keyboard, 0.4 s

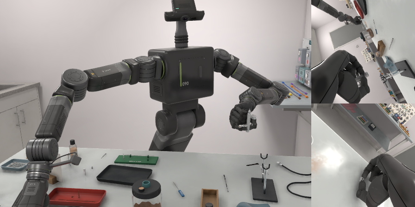R -331 504 651, 0 100 -6, -4 -6 -100, 1, tips 18 34 106, 19 56 108, 7 44 68, -10 41 61, -21 40 55. L 321 351 970, 19 29 -94, 98 -1 19, 0, tips 18 -36 106, 19 -55 108, 7 -45 62, -11 -43 55, -23 -42 51. Base. Camera 502, -1 24 97, 100 4 0

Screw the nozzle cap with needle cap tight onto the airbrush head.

R> d4 r1 w17 q21 x1 L> thumb -1 0 1
